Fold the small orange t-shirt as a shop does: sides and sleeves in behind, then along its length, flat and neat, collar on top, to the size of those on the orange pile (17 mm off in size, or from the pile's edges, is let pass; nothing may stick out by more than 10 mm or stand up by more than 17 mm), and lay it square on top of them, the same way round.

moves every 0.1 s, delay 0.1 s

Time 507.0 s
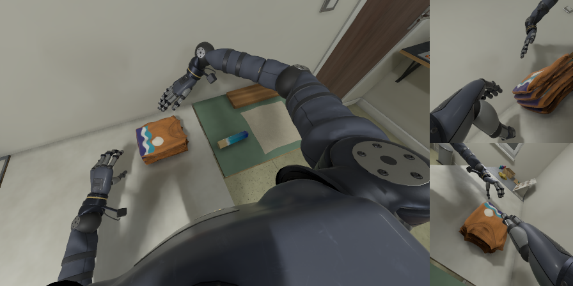C560 R467617364496600497410495457030t556604574i527644597m504654602r482645597l460623585e559569340 L405639303500560580500580440082t515502624i521405625m504405625r487404622l473406607e424619176 E475560

R496498507 L499503501502491500500i500499500m500499500r500499500
R497499505 L499502500501494500500
R498499503 L500502500501496500500
R499499501
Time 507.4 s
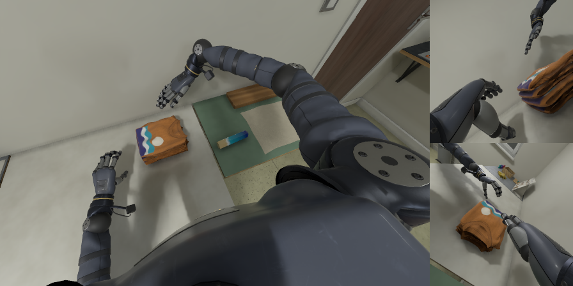C560 R466616366496600498410495457030t556604574i527644597m504654602r482645597l460623585e555568340 L404640303490558581507582443083t515502624i521404625m504404625r487404622l473407608e437623178 E475560

hold
hold
hold
R499502497499500501500
R498506494498500501500
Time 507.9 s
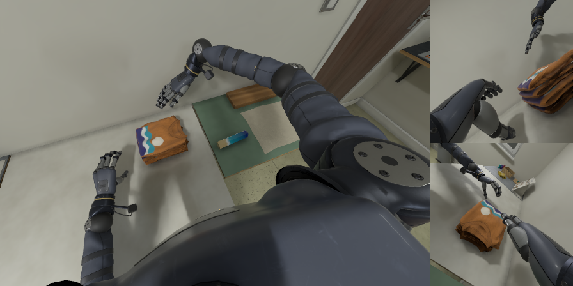C560 R465616366495600498410495457030t556604574i527644597m504654602r482645597l460623585e555568340 L404641303489557581508582443083t515502624i521404625m504404625r487403622l473407608e439623178 E475560

R497511489497500501500
R496515484496500501500
R495518483495500502500
R495519484494500502500
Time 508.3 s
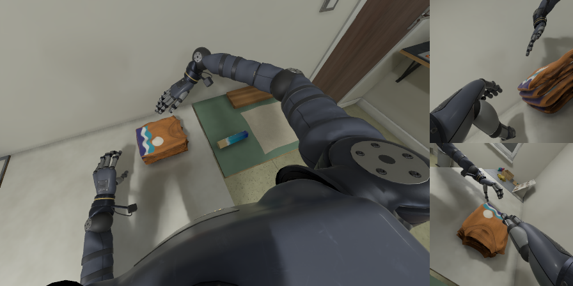C560 R464622361494600492410491457030t556604574i527644597m504654602r482645597l460623585e555571339 L404640303489557581508582443083t515502624i521404625m504404625r487403622l473407608e439623178 E475560

R496519485495500502500
R497519487496501502500
R497519489495501502500
R497519491495500502500
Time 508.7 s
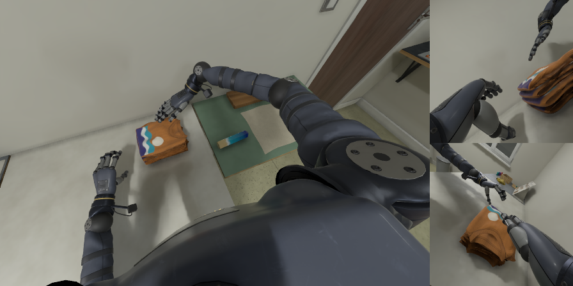C560 R462630354491598485410485459030t556604574i527644597m504654602r482645597l460623585e556577337 L404640303489557581508582443083t515502624i521404625m504404625r487403622l473407608e439623178 E475560

R498520493496500502500
R498521495496501502500
R499520496497501502500
R499518497498500502500
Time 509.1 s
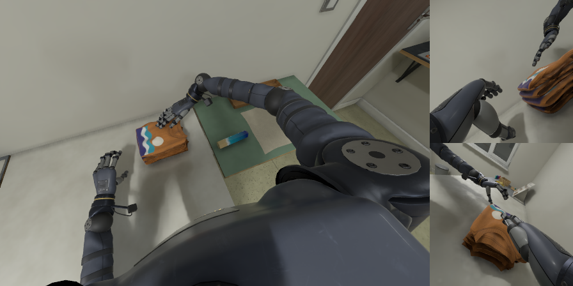C560 R461640351487597478410479461030t556604574i527644597m504654602r482645597l460623585e553584334 L404640303489557581508582443083t515502624i521404625m504404625r487403622l473407608e439623178 E475560

R500515498
R500513499499500500500
R500510500
R500508500
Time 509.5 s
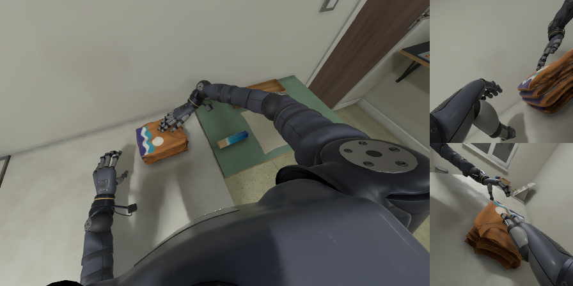C560 R461646350486596476411478461030t556604574i527644597m504654602r482645597l460623585e552587333 L404640303489557581508582443083t515502624i521404625m504404625r487403622l473407608e439623178 E475560

R500506500
hold
R500502501m500499501r500500501
R499501502
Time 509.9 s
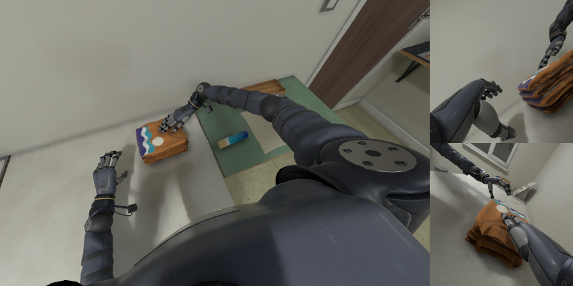C560 R461647350486596476411477461030t556604574i527644597m504654601r482645597l460623585e551588332 L404640303489557581508582443083t515502624i521404625m504404625r487403622l473407608e439623179 E475560

R499501503
R498500503m500498501
R498500503r500499501
R498501504m500499501
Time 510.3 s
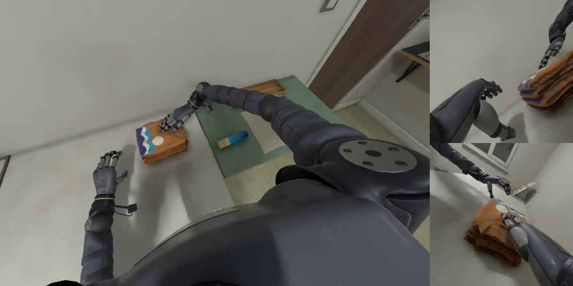C560 R460648352486596476411477461029t556604574i527644597m505653601r483645597l460623585e549588333 L404640303489557581508582443083t515502624i521404625m504404625r487403622l473407608e439623179 E475560

R499501504r499499501
R499501503m499499502r499499501
hold
hold
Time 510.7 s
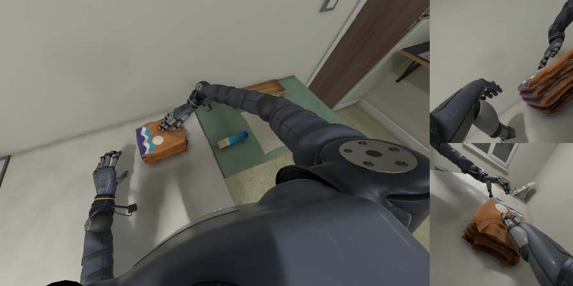C560 R460648353486596476411477461029t556604574i527644597m506654602r483645598l460623585e548588333 L404640303489557581508582443083t515502624i521404625m504404625r487403622l473407608e439623179 E475560

hold
R500500500m498499501
R500499500r498499500
R500497501
R500493501m498499501
R500490501501500499500
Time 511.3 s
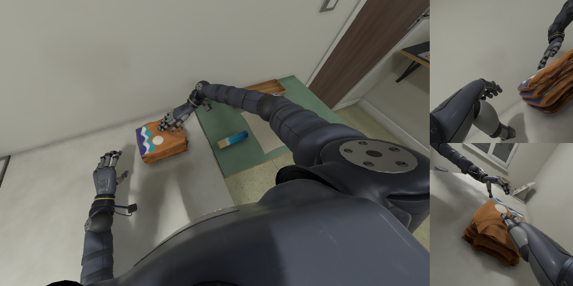C560 R460647353486596476411477461029t556604574i527644597m505653602r482644598l460623585e548587333 L404640303489557581508582443083t515502624i521404625m504404625r487403622l473407608e439623179 E475560

R500488501502500499500r501501500
R499487501502500498500m500501500
R499487501502500498500m501501499
R498485501503500498500
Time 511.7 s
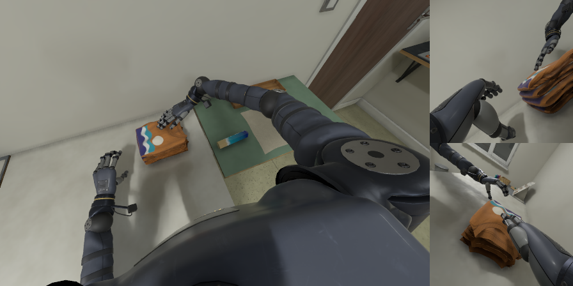C560 R460642353488597479410480460029t556604574i527644597m503653603r482645597l460623585e550585334 L404640303489557581508582443083t515502624i521404625m504404625r487403622l473407608e439623178 E475560

R496484502504499498500m501501498
R492482503505499497500m500503497
R488480503506499497500m500503497
R486479503507500496500m500502497
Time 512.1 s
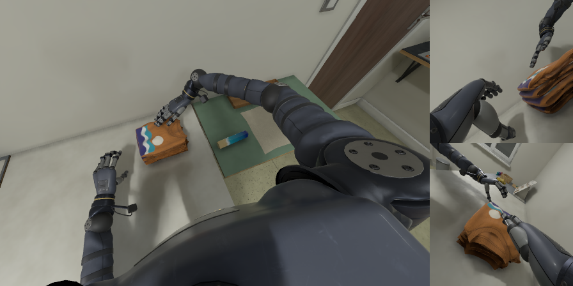C560 R458635355492598484410486459029t556604574i527644597m504652604r482645598l460623585e549580336 L404640303489557581508582443083t515502624i521404625m504404625r487403622l473407608e439623178 E475560

R488483502507500496500m500502498
R492488501505500498500
R496494501m500502498
R499498501501500500500m500502497
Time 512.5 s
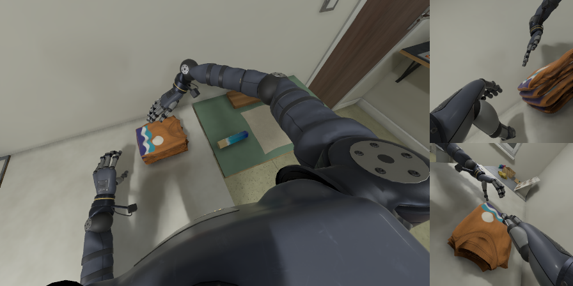C560 R453628356496600494410494458029t556604574i527644597m504653603r482645598l460623585e546574339 L404641303489557581508582443083t515502624i521404625m504404625r487403622l473407608e439623179 E475560

hold
Rm500500499
R501500500m500499501
R505500501500500499500
